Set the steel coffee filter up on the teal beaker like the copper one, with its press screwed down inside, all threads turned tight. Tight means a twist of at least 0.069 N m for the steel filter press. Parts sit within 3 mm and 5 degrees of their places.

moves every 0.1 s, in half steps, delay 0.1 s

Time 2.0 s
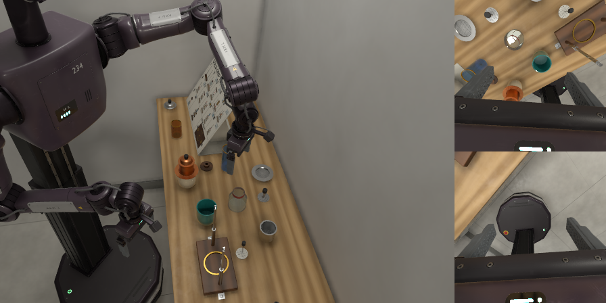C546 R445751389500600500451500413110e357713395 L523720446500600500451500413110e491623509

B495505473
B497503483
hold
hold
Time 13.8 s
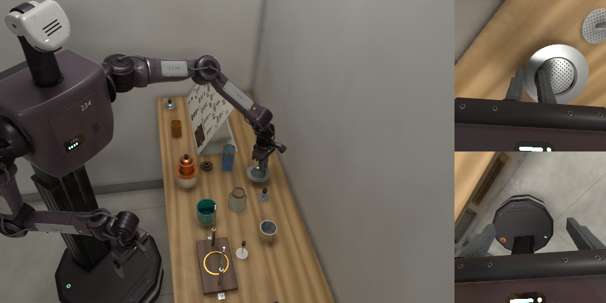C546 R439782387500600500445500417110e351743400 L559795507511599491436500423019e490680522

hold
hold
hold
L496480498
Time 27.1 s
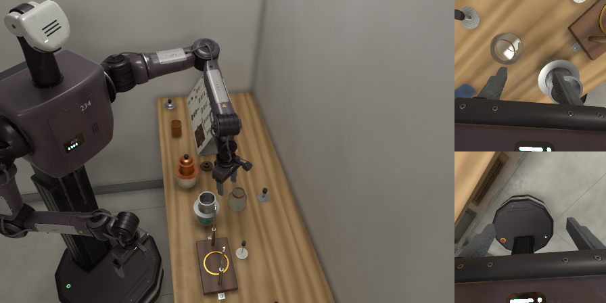C546 R440782387500600500445500417110e351744400 L519765455508599494440500420071e490666524

L588520542506496506500
L586522543505496504495
L586526543505498504500
L583528542505498504495e519514441
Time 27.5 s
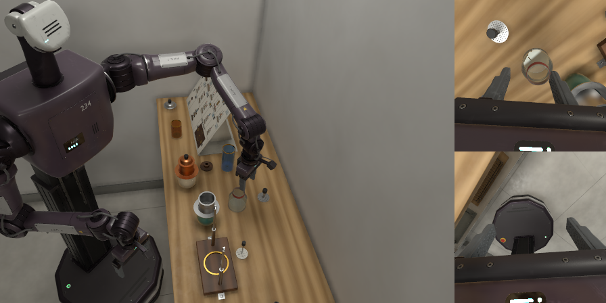C546 R440782387500600500445500417110e351744400 L541771466502600498442500419061e494669516

L577528539e517516440
L566524534503498501495
L546518525
L527512516500498500495
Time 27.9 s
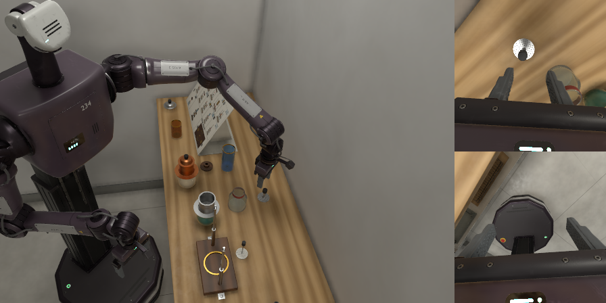C546 R440782387500600500445500417110e351743400 L555776472500600500443500418051e496672506

L511504510
L502498503501500497495
hold
L496498498500500500496
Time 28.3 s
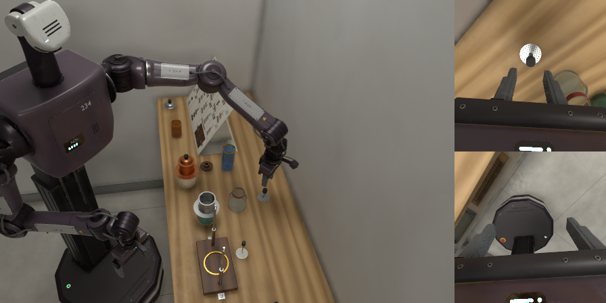C546 R440782387500600500445500417110e351743400 L558778474500600500443500418041e496674502

hold
L496498500
L496500500
L496510500
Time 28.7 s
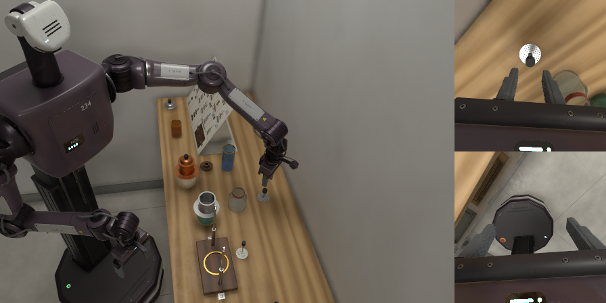C546 R440782387500600500445500417110e351743400 L558778474500600500443500418037e496674502

L496522500
L496536500
L496544498
L496542498
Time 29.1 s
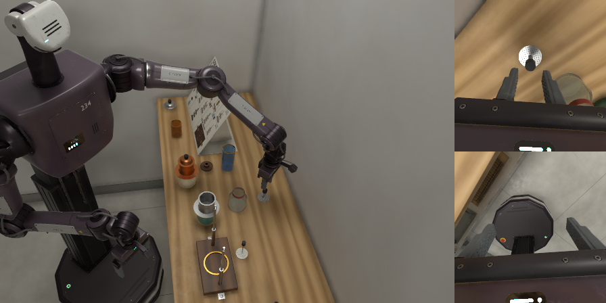C546 R440782387500600500445500417110e351743400 L558784474500600500443500418037e496677500

L496532500
L496524500
L496518500
L496510500
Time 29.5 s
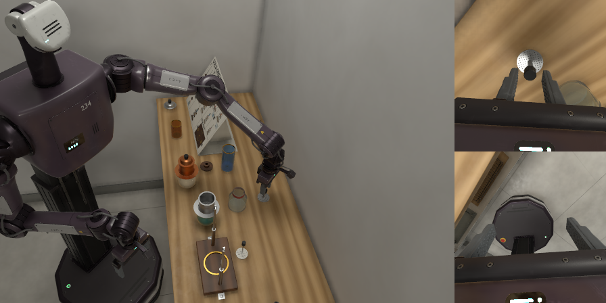C546 R440782387500600500445500417110e351743400 L558792474500600500443500418037e495683496

hold
hold
L496496500502500499464
hold
hold
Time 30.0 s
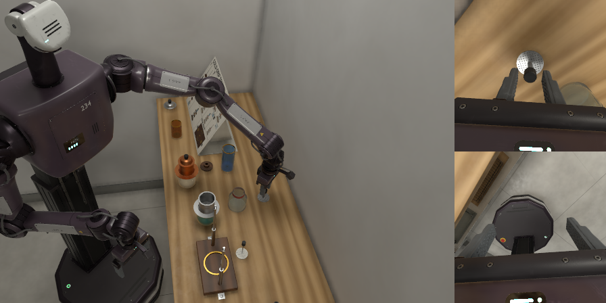C546 R440782387500600500445500417110e351743400 L558793474500600500443500418037e495685495

hold
hold
hold
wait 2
L497478499
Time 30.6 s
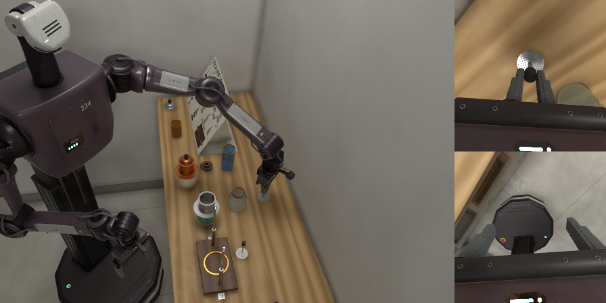C546 R440782387500600500445500417110e351743400 L558793474500600501443501418018e495685495

L494456499
L491428496500498500500
L484408493e505440535
L472400485500496500500e499436540
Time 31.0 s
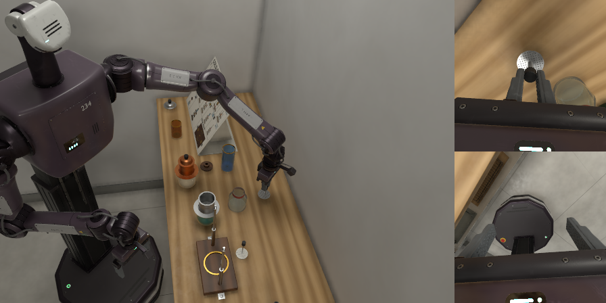C546 R440782387500600500445500417110e351743400 L557784473500600501444501417018e496678500

L455404477498492501500e494446546
L437418464498490501500e490460544
Re506502499 L422436455501490502500e491472531
L410452450501490502500e492482524
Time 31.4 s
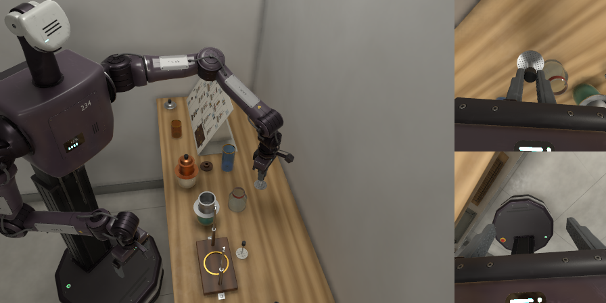C546 R440782387500600500445500417110e351744400 L549764468501600499448500415018e494666512

L404458449501492502500
L400466454501496502500
L400468454e497482507
L397478456498498501500e500480496
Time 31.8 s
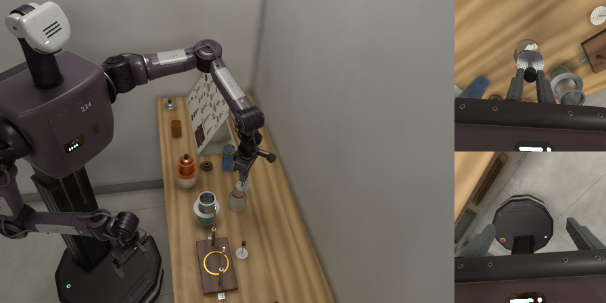C546 R440782387500600500445500417110e351744400 L529755458501600500453501412018e492663518

L397486456498496501500e502484492
L401500463501496502500
L414508469501496502500
L437514478500496500500
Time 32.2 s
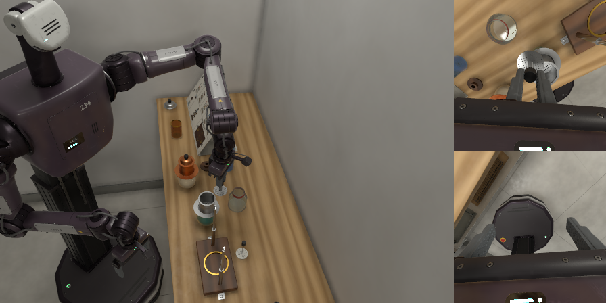C546 R439782387500600500445500417110e351743400 L507752449501600500455501411018e493659517

L458512486498496501500
L478506495
L490502499
hold
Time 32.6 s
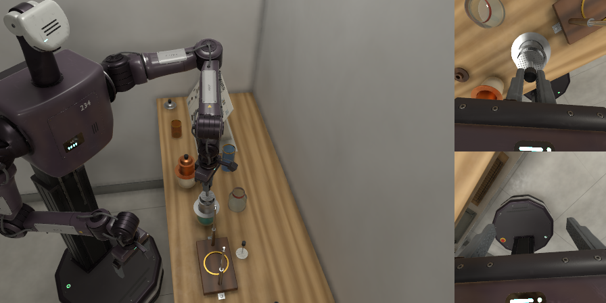C546 R440782387500600500445500417110e351743400 L498755446500600500457500410018e493661515

hold
L499512498
L499528498
L497540499
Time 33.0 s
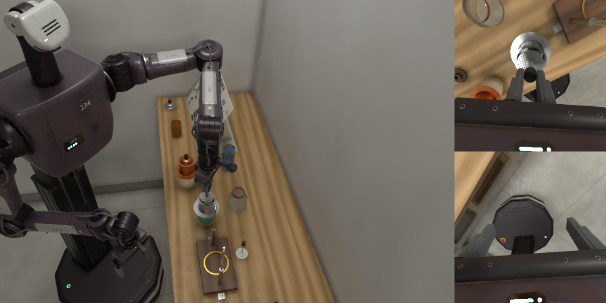C546 R440782387500600500445500417110e351743400 L498757446500600500457500410018e494662514

L497544499
L497540499e504514483
L497530499e503510486
L498520501e502508492
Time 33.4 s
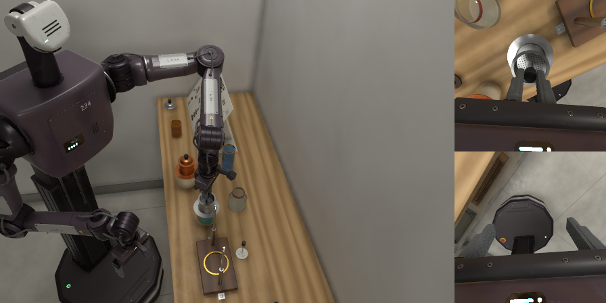C546 R440782387500600500445500417110e351744400 L498767446500600500457500410018e494665512

L497516499500506500500
L497512499500542500500
L497504499499582498500
L497504499500600500500e502486492
